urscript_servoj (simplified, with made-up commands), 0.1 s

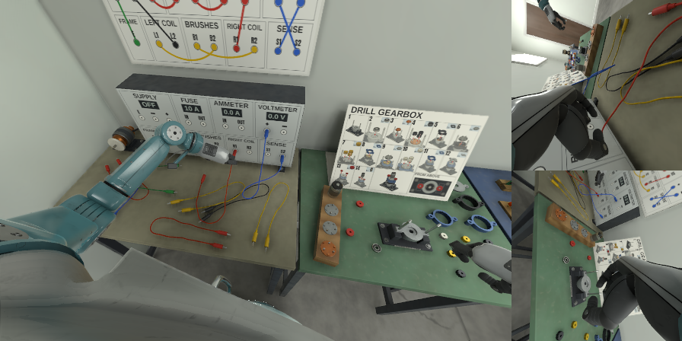R joints -8 30 25 129 52 -83 -51, 375 -371 163, 30 -25 -92, 66 76 0, 11, tips 18 28 106, 17 66 108, 6 43 74. L joints 20 38 -11 90 73 -64 -93, 512 302 97, 54 4 -84, -7 100 0, 14, tips 12 -26 105, 17 -66 108, 6 -44 75. Torso joints 407. Base. Head 21 51. Camera 109 27 618, 59 23 -77, 36 -93 0
right: servoj([-0.1423, 0.5185, 0.4363, 2.2589, 0.9157, -1.4456, -0.8969])
right: rq_move(225)
right: set_thumb([0.018, 0.028, 0.106])
right: set_index([0.017, 0.066, 0.108])
right: set_middle([0.006, 0.043, 0.074])
left: servoj([0.3432, 0.6702, -0.1873, 1.5785, 1.2767, -1.1248, -1.6230])
left: rq_move(218)
left: set_thumb([0.012, -0.026, 0.105])
left: set_index([0.017, -0.066, 0.108])
left: set_middle([0.006, -0.044, 0.075])
set_torso([0.407])
set_base([0.000, 0.000, 0.0000])
set_head([0.3697, 0.8817])

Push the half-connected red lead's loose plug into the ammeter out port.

right: servoj([-0.1421, 0.5185, 0.4357, 2.2594, 0.9144, -1.4459, -0.8963])
right: set_thumb([0.018, 0.028, 0.107])
right: set_index([0.017, 0.066, 0.107])
right: set_middle([0.006, 0.043, 0.073])
left: servoj([0.1661, 0.7409, -0.0772, 1.6508, 1.3176, -1.0564, -1.6240])
left: rq_move(225)
left: set_thumb([0.017, -0.029, 0.106])
left: set_index([0.017, -0.065, 0.108])
set_base([0.000, 0.000, 0.0001])
